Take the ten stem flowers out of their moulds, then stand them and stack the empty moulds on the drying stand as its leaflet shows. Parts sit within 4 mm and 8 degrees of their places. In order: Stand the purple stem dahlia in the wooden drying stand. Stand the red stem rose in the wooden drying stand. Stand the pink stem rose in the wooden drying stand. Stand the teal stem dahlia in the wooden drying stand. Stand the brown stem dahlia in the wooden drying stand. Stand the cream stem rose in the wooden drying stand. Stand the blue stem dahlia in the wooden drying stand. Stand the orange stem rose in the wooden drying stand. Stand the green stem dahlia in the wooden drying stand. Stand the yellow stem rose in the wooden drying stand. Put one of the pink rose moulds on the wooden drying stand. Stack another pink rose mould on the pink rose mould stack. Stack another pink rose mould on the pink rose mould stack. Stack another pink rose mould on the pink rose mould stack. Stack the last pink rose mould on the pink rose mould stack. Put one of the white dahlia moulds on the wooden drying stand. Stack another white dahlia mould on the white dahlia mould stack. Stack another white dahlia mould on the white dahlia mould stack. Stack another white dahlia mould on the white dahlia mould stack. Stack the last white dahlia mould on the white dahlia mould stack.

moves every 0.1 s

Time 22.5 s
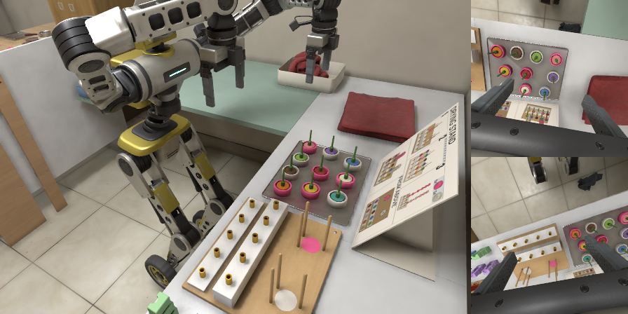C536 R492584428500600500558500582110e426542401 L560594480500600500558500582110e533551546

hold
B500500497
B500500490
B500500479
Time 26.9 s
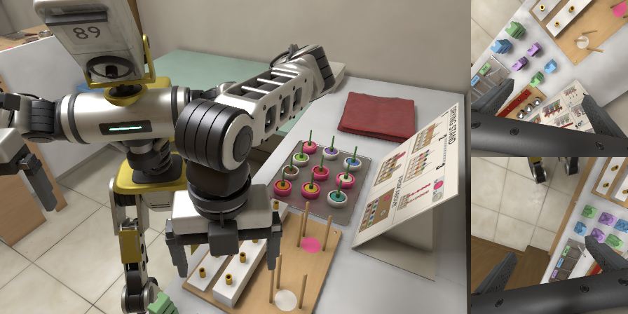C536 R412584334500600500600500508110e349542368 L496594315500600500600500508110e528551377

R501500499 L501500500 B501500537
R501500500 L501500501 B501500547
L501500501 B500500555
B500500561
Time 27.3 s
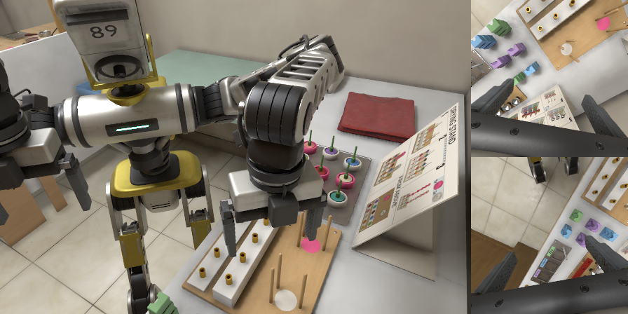C536 R428584332500600500597500523110e359542357 L513594326500600500597500523110e536551391

B500500567
R501500500 B500500572
L501500500 B500500576
B500500578
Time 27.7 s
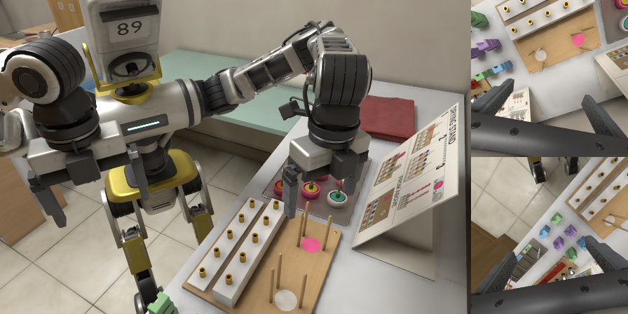C536 R451584334500600500589500545110e378542343 L536594348500600500589500545110e542551415

B500500578
B500500577
B500500575
B500500571
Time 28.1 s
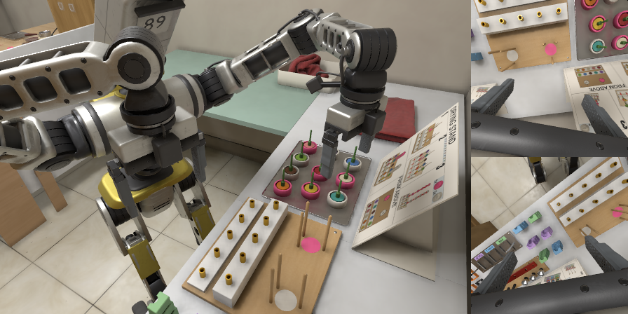C536 R471584341500600500578500562110e401542333 L551594371500600500578500562110e544551442

B500500566
L499500500 B500500560
B500500553
B500500545
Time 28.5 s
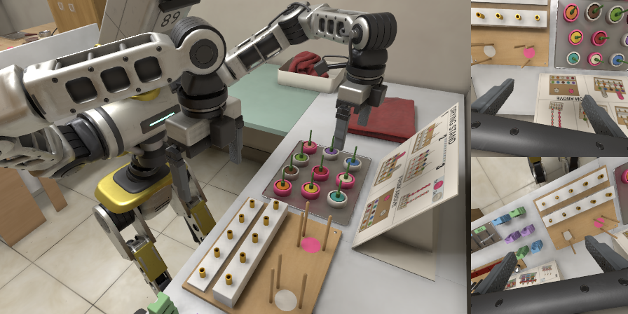C536 R489584351500600500564500577110e420542329 L561594397500600500564500577110e540551463

R499500499 L500500499 B500500536
B500500526
B500500515
R499500499 L499500499
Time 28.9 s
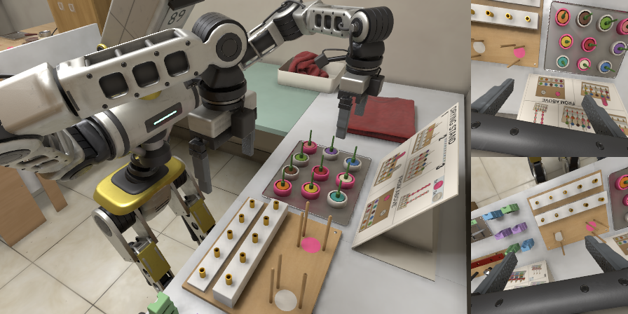C536 R495584355500600500558500581110e429542328 L563594406500600500558500581110e537551472

hold
hold
hold
L500501502500500500460
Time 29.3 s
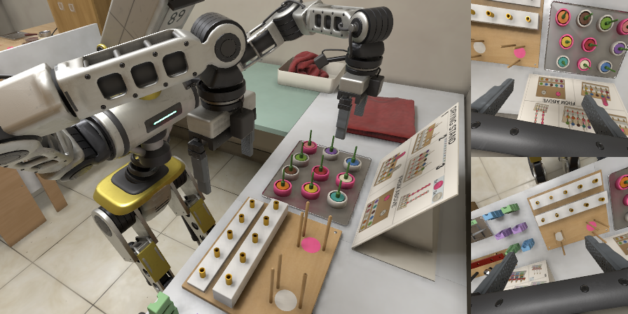C536 R494584355500600500559500581110e429542328 L563594406500600500559500581110e537551472

L502504509500498500460
L504509518500494500460
L506515530500491500460
L508520540500489500461
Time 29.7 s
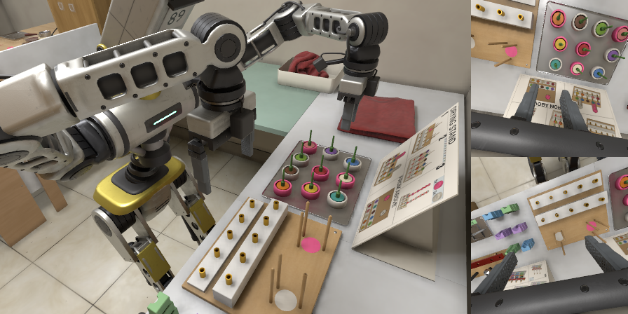C536 R494584355500600500559500581110e429542328 L566600416500600500550500587026e538553480

L509523546500487500500
L509524548500486500500e495515542
L510524548500487500500e493516539
L510523548500487500500e492520537
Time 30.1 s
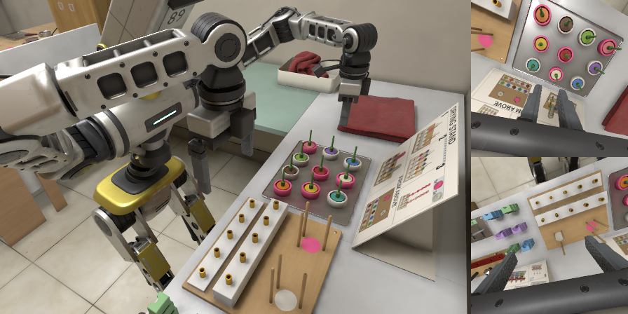C536 R494584355500600500559500581110e429542328 L570610437500600499531500595026e536561498

L509524548501486500500
L509524548501486500500e491530534
L510524548500486500500
L510525549500486500500
